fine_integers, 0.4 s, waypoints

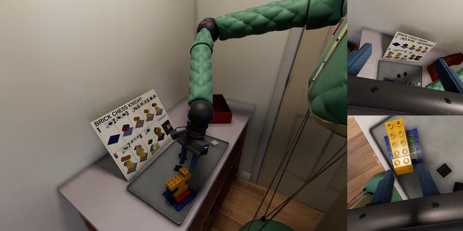R 479 253 961, 10 28 -96, 95 -31 0, 40. L 607 542 1471, 65 -41 -64, -16 -89 42, 110. Camera 264 652 1437, 48 -72 -50, -85 -53 -4
47893,25343,96138,-23851,-17299,-3643,4036,60730,54229,147143,24876,154,9835,11000

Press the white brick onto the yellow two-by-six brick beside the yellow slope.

47050,9038,97135,-24789,-16076,-3687,4936,60732,54078,147177,24884,148,9845,11000
